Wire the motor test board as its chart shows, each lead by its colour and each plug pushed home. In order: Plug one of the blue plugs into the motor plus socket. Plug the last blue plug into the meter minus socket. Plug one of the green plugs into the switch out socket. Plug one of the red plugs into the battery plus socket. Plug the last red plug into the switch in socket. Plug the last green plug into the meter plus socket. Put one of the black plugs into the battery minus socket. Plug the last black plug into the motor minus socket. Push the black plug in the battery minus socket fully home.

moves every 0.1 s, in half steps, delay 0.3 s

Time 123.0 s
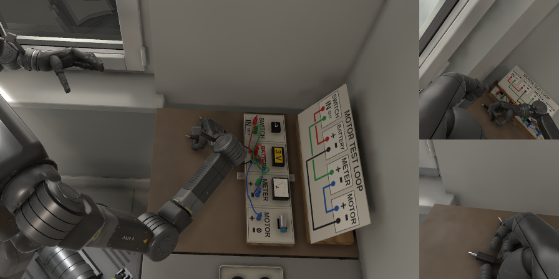C559 R507801427447584512521500598012t518528606i517566608m507543574r490540566l479539559e483769337 L427753447573515433431506427096t515512623i521394624m504394625r487393622l472396602e309759423

Rr499500501l500500502
hold
Rt500505501i501495500l500500501
R500504500
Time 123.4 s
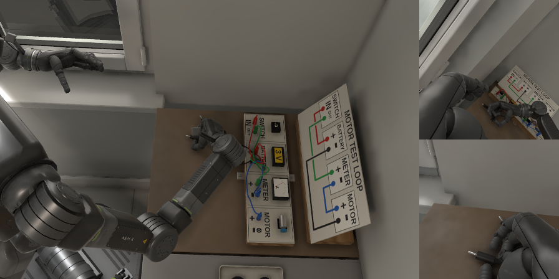C559 R507801428448584512521499598012t518528606i517566608m507543574r490540566l479539559e483769337 L427753446573515433431506427096t515512623i521394624m504394625r487393622l472396602e309759423

Rt500504500i501495500
R498504501i500495500
Rt499501500i500495500
R500504500t500502500i501495500
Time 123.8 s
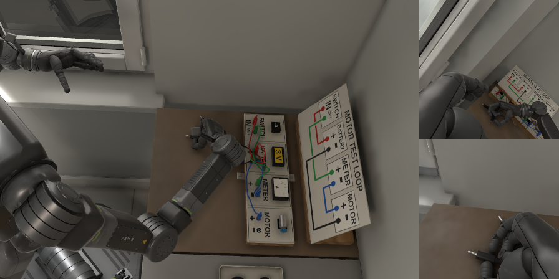C559 R507801427448584512522499598006t518532607i518562608m507543574r490540566l479539560e483769337 L427753446573515433432506427096t515512623i521394624m504394625r487393622l472396602e309759423

Ri500499500
R501504497t500505497i501494496m500501499r500500498l500500499
R501500497t501511494i502488493m500500497r500500497l500500497
R501490497t502515491i504484490m500500497l501500497
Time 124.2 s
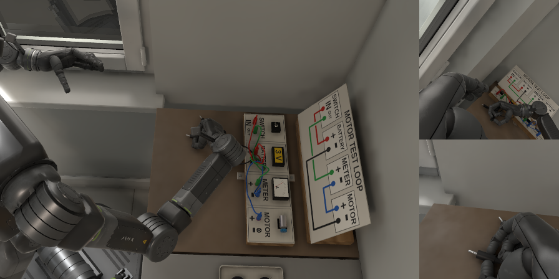C559 R507801428448584512522499598002t518533607i519557609m507543574r490540566l479539560e483769337 L427753446573515433431506427096t515512623i521394624m504394625r487393622l472396602e309759423

R503476497500498500500t502515492i503485491m500500497r500500497l501501497
R507460496498498494500t502513493i503487492m500500497r500500497l501501497
R510446492496494480500t501509496i502491495m500500497r500500497
R515438489491488461500t500507497i501493496m500500497r500500497l500500498
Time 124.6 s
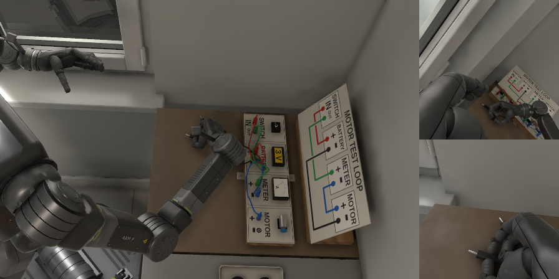C559 R507800427447584511521500598000t518535606i519555608m507543571r490540564l479539557e483769337 L427753447573515433432506427096t515512623i521394624m504394625r487393622l472396602e309759423

R520438483491482448500t501508496i502491495m500500497r500501497l500500498
R527444479491482442500t501510495i502490494m500500497l500500498
R532454475493482441500t501512494i502488493m500500497r500501498l500501498
R535462472495482441500t502513493i502487492m500501498r500501498
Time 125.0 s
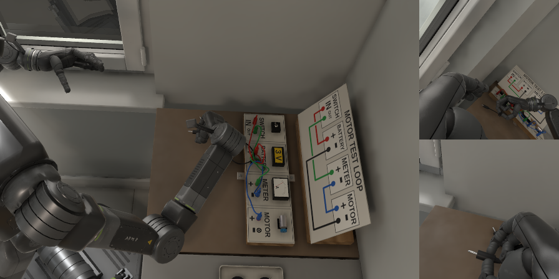C559 R510790425464593506515500599000t518535606i519555608m507543567r490540560l479540554e487767336 L427753447573515433431506427096t515512623i521394624m504394625r487393622l472396602e309759423

R539470470498482442500t501512494i501488493l500501499
R541478470498482442500t501507496i500492496m500501499r500501499l500501499
R544486469500482441500i501493496r500501499e505496450
R544494469502482442500r500501499
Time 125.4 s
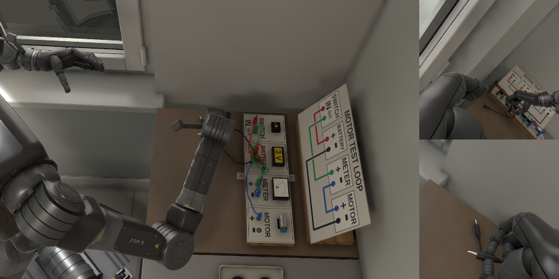C559 R518781420504600500503499600000t517535606i519555608m507544563r490541557l478541552e493763330 L427753447573515433431506427096t515512623i521394624m504394625r487393622l472396602e309759423

R544500469504482442500r500502499
R545506470506482441500
R544514473508482441500
R544520475510482442500
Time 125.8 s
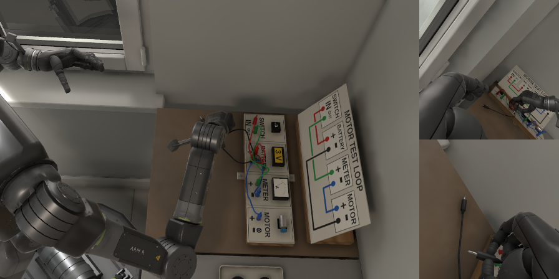C559 R528778414544590505490500599001t517534606i519555608m507545563r490542556l478542551e494761321 L427753447573515433431506427096t515512623i521394624m504394625r487393622l472396602e309759423

R540522481512482448500i502492495
R535522486511486456500t502510495i502491494
R529522493507492470500t501508496i501492495
R523522494504496486500t501507496i501493496
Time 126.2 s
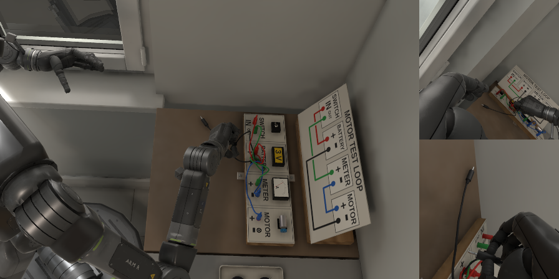C559 R538780409574565517477500597001t517534606i519555608m507545563r490544556l478542551e491761307 L427753446573515433431506427096t515512623i521394624m504394625r487393622l472396602e309759423

R516516499
R510508499
R504504501t501507497
hold
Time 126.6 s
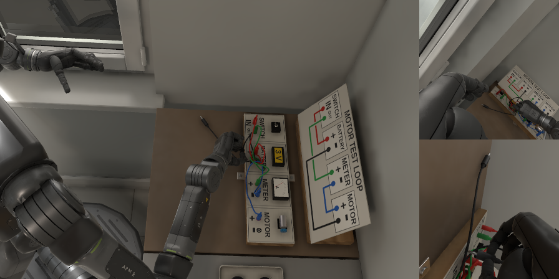C559 R544784408583550524472500596001t518534606i519555608m507545563r490544556l478542551e488762301 L427753446573515433432506427096t515512623i521394624m504394625r487393622l472396602e309759423

hold
R503488497505494503500
R506478492509490503500
R513478481509492501500t501508496i501492496
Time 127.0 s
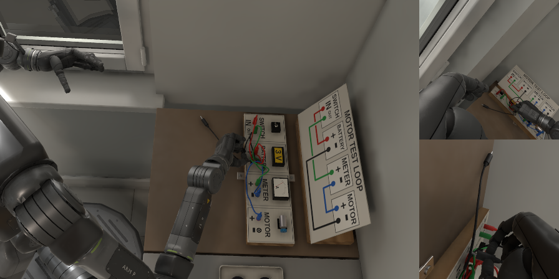C559 R545785408583550525472500596001t518534606i519555608m507545563r490544556l478542551e488762300 L427753446573515433431506427096t515512623i521394624m504394625r487393622l472396602e309759423

R517490474t501507496i501493496
R518504473
R518512477
R515522487
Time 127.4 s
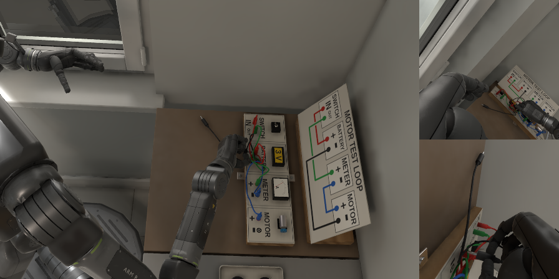C559 R546781406581549531467495594001t518534606i519555608m507545563r490544556l478542551e491757296 L427753446573515433431506427096t515512623i521394624m504394625r487393622l472396602e309759423

R511524496
R515518508
R522508516
R527502518
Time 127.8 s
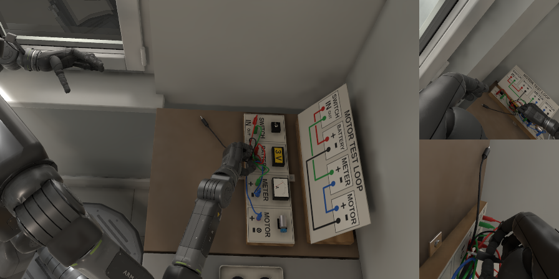C559 R549784401581549531467495594001t518534606i520555608m507545563r490544556l478542551e492754292 L427753446573515433432506427096t515512623i521394624m504394625r487393622l472396602e309759423

R528502514
R528500508
R524500503
R519500500
